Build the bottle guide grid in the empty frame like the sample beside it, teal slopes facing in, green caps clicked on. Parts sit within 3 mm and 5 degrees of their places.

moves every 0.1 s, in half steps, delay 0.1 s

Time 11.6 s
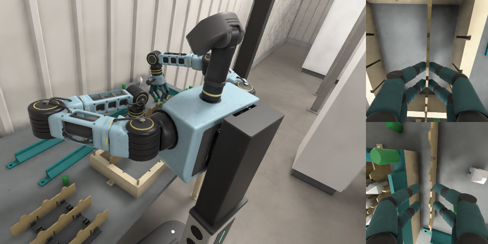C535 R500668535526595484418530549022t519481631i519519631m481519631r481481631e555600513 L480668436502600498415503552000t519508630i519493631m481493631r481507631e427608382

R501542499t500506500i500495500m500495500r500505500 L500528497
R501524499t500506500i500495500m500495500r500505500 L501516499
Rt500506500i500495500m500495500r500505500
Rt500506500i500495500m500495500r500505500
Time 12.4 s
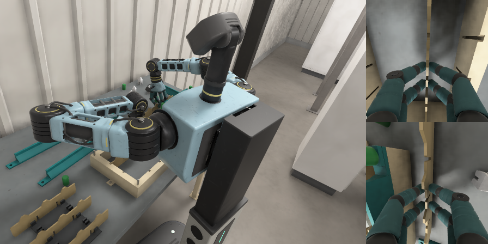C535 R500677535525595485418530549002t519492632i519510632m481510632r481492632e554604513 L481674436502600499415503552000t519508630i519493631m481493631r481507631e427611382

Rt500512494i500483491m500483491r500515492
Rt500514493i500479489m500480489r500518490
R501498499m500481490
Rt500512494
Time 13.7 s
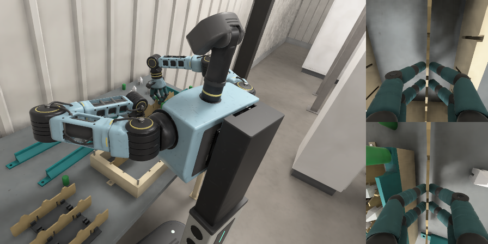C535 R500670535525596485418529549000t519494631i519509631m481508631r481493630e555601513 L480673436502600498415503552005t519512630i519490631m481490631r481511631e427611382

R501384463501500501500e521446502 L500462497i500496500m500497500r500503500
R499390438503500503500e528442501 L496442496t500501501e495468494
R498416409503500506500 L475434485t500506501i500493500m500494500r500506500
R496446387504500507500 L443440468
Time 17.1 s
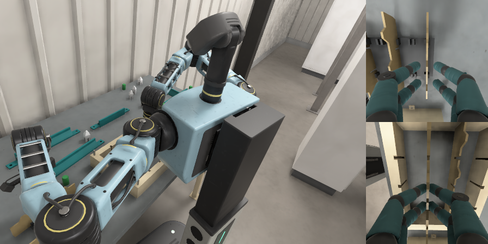C535 R495660428500600500414500552000t519494631i519509631m481508631r481493630e529581492 L424664360500600500415500553022t519519631i519481631m481482632r481519631e473601301

R503498500 L503498500
Rt500511495i500478488
L503500500
R501502499499500499500 L503510500
R501508499 L501524499
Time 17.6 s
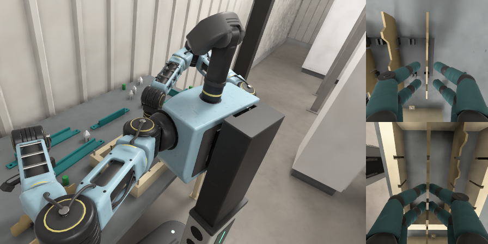C535 R495660428500600500414500552000t519494631i519509631m481508631r481493630e529581492 L424664360500600500415500553022t519519631i519481631m481482632r481519631e473601301

R501516499 L501538499
R503522500499502499500 L501546499t500495500i500506500m500506500r500494500
R503532500 L503544500
R503540500 L504536499500500500500t500495500i500506500m500506500r500494500
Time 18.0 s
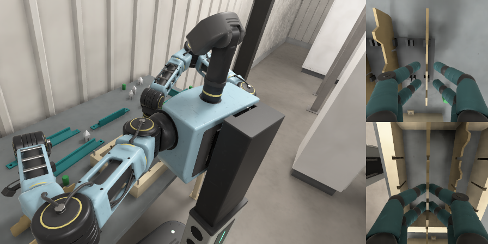C535 R495662427501600499414501552000t519494631i519509631m481508631r481493630e529582492 L424670360500600500415500553020t519518631i519482631m481483632r481518631e471600301

R501546501 L504522499t500495500i500506500m500506500r500494500
R503546500 Lt500495500i500506500m500506500r500494500
R503538500e490512493 Lt500495500i500506500m500506500r500494500
R504528499 Lt500495500i500506500m500506500r500494500
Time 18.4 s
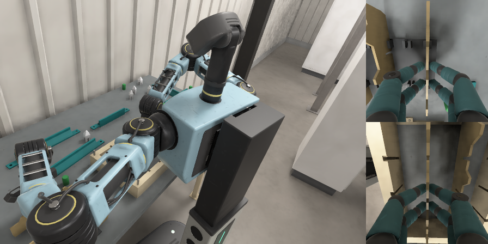C535 R494670428502600499415502552000t519494631i519508631m481508631r481493630e527586491 L424675360500600500415500553005t519511631i519490631m481490632r481510632e470600302

R503516500 Lt500498499i500502499m500502499r500498499
Lt500495497i500508495m500509495r500491495
Lt500491495i500516491m500517491r500484491
Lt500488494i500520489m500521488r500479489
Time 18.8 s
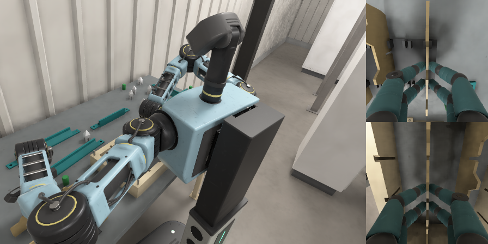C535 R495674428501600499415502552000t519494631i519509631m481508631r481493630e526587490 L424675360500600500415500553000t519509631i519492631m481492632r481508632e470600302

Li500519490m500520489
Rt500509496i500483491m500486493r500512494 L503496500r500481490
Rt500503499i500494498m500495498r500504499 L503488500
Rt500499500i500501500m500501500r500499500 L503474500
R503496500t500497500i500503500m500503500r500497500 L501450501e510506496
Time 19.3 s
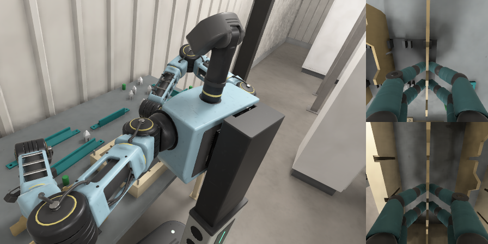C535 R495674428501600499415502552000t519494631i519509631m481508631r481493630e526587490 L424674360500600500415500553000t519508630i519493631m481493631r481508631e470600302

R503494500t500495500i500505500m500505500r500495500 L501428507500502500500e509506497
R503484500t500492500i500506500m500506500r500493500e501498499 L503410530500512500500e487510504
R503472500t500495500i500503500m500503500r500496500e507488504 L504404554500524500500
R504450502e513476505 L508416585500536500500
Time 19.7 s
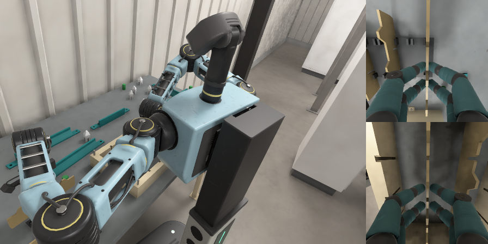C535 R495673427501600499415502552010t519488631i519514631m481513631r481488631e526587490 L424664361500600500416500555000t519508630i519493631m481493631r481508631e471601301

R505430509t500495500i500505499m500505500r500494500 L514434607499546499500
R514416530500498500500t500487500i500512499m500512500r500487500 L524456620499552499500
R526414558i500511500m500512500 L534468624500554497500
R539428586500496500500m500508500 L546480623501556499500
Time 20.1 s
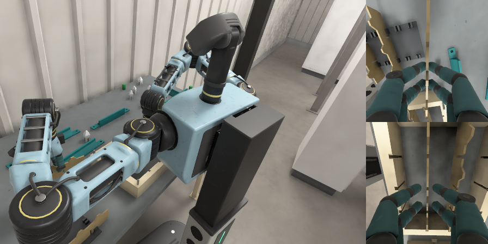C535 R495662429501600499415501552023t519480631i519519631m481519631r481481631e530582493 L425651378500600499433500574000t519508630i519493631m481493631r481507631e456601309

R549448605 L558488621501556499500
R552466615501496499500 L569494616501556499500
R554480619501496499500e620502558 L577496612501556499500
R554488619501496499500e624508548 L585498604501556499500
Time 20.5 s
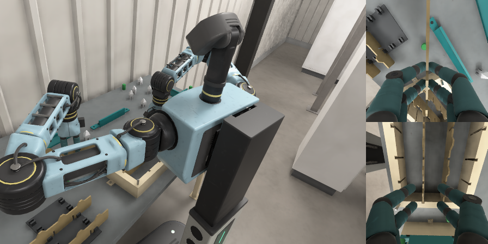C535 R502652446500600498414501550037t519473631i519526631m481527631r481473631e548579505 L434649399501600499461501592000t519508630i519493631m481493631r481508631e439601324

R555494621501496499500e627516540 L594500595501556499500e443494615
R555496621501496499500e625524529 L603500587501556499500
R555498621501496499500e624528519 L609500579501556499500
R555500621501496499500e616530507 L615504568500556500500
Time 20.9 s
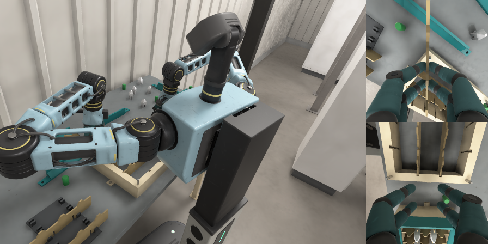C535 R510650467500600498412501548038t519473631i519526631m481527631r481473631e570581513 L449649417501600499494502600000t519508630i519493631m481493631r481508631e429601344

R554500622504496499500 L618506560501556499500
R554500622504496499500 L624512548501556499500
R555500621 L625520537501554499500
R554500622501496499500 L614530525501548499500
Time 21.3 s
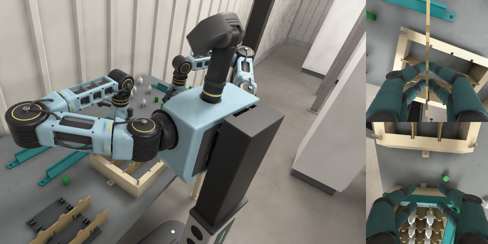C535 R519650488500600499411500546038t519473631i519526631m481527631r481473631e591587514 L469650428500600498528502596000t519508630i519493631m481493631r481507631e425600367

R555500621501496499500 L594538516501540499500
R554500622 L563540507501526499500
R552500621503496497500 L535536500501516499500
R552500621503496497500 L516524496
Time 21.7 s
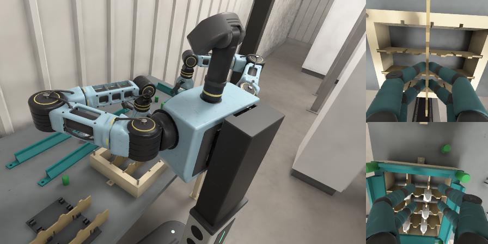C535 R528650510499600498410500544038t519473631i519527631m481527631r481473631e605593511 L486656432499600498551502586000t519508630i519493631m481493631r481507631e427603385

R551500619504496499500e523508490
R554500619504496499500e513504493
R552500621503496500500e506502497
R552500621503496500500e494498503
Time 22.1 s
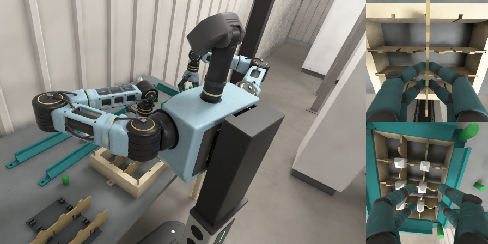C535 R537650531500600499409500541038t519473631i519527631m481527631r481473631e610595509 L488659432499600499554502584000t519508630i519493631m481493631r481507631e428605386

R552500621503496500500
R552498621504496499500
R554498619
R554498619503496497500
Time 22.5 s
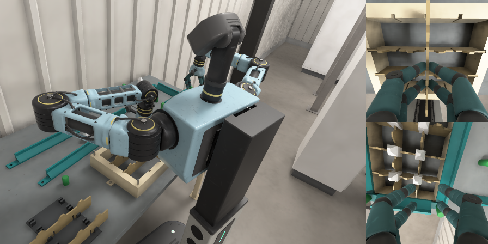C535 R545650553499600498408500539038t519473631i519527631m481527631r481473631e609595510 L488659432500600499553501584000t519508630i519493631m481493631r481507631e428605386

R552500618
R546500608504496499500
R540500593
R531498569
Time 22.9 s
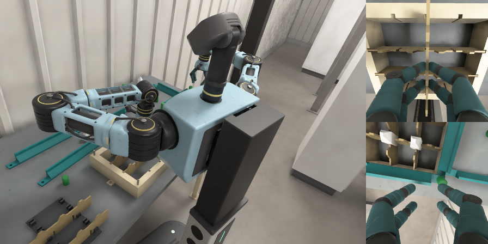C535 R554650574500600498407500537038t519473631i519527631m481527631r481473631e600594513 L488659432499600499553501585000t519508630i519493631m481493631r481507631e428605386

R522498548504498499500
R513498526
hold
hold
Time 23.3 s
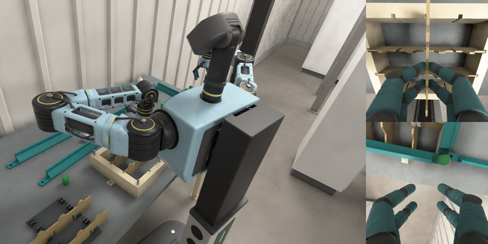C535 R558650584499600499407500536038t519473631i519527631m481527631r481473631e593594515 L488659432500600499553501585000t519508630i519493631m481493631r481507631e428605386

hold
hold
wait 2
R500496494 L499500496
R499496493 L497500494
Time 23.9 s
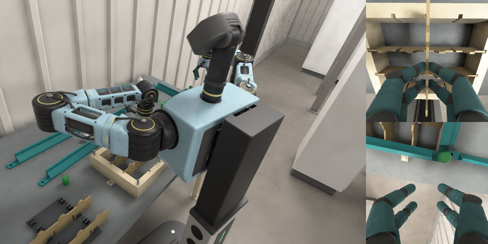C535 R558650585500600500407500536038t519473631i519527631m481527631r481473631e592594515 L488659432500600499553501585000t519508630i519493631m481493631r481507631e428605386

hold
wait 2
Li500518491m500520489r500480489
hold
L500504497
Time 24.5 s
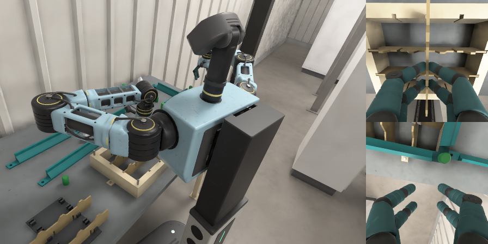C535 R558650584500600500407500536038t519473631i519527631m481527631r481473631e593594515 L487659432500600499553501585000t519508630i519493631m481493631r481507631e428605386

L500510497499500499500
L499518496
L499522496
L500532497e500506500
